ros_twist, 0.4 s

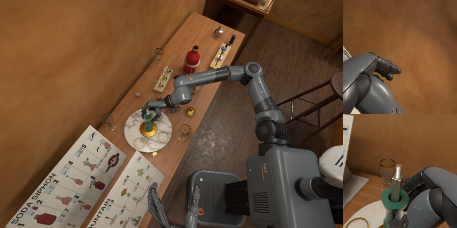R 603 -298 159, 24 46 -85, 92 -38 5, 27, tips 17 25 123, 26 70 125, 6 65 124, -14 42 57. L 476 54 496, 20 -98 7, -98 -20 -2, 96, tips 17 13 122, 29 -106 123, 6 -107 125, -18 -107 121. Base. Camera 537 85 1012, -5 -44 -90, -99 -10 10

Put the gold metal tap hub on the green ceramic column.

right_twist: {linear: {x: -0.013, y: -0.024, z: 0.043}, angular: {x: 0.00, y: 0.00, z: 0.00}}
right_gripper: {position: 0.041}
right_thumb: {thumb_x: 0.000, thumb_y: -0.006, thumb_z: 0.002}
right_index: {index_x: -0.001, index_y: 0.001, index_z: 0.000}
right_middle: {middle_x: 0.000, middle_y: 0.009, middle_z: 0.001}
right_ring: {ring_x: 0.001, ring_y: -0.003, ring_z: 0.016}
left_twist: {linear: {x: 0.000, y: 0.000, z: 0.000}, angular: {x: 0.00, y: 0.00, z: 0.00}}
left_gripper: {position: 0.096}
left_thumb: {thumb_x: 0.000, thumb_y: 0.000, thumb_z: 0.000}
left_index: {index_x: 0.000, index_y: 0.000, index_z: 0.000}
left_middle: {middle_x: 0.000, middle_y: 0.000, middle_z: 0.000}
left_ring: {ring_x: 0.000, ring_y: 0.000, ring_z: 0.000}
cmd_vel: {linear: {x: 0.000, y: 0.000}, angular: {z: 0.000}}
